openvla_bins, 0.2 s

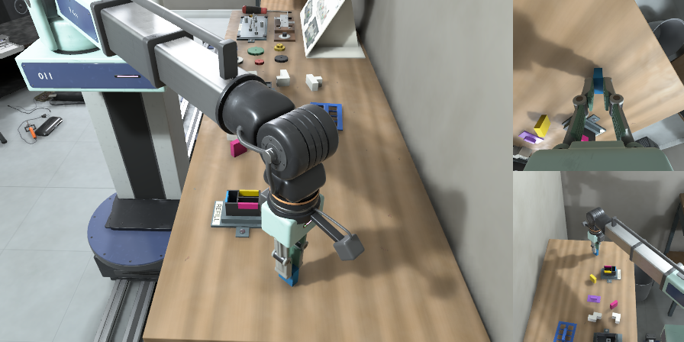R 50 140 584, 1 76 65, -70 47 -54, 13. Camera 531, -2 -76 -65

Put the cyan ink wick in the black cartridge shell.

127 114 117 128 133 132 31
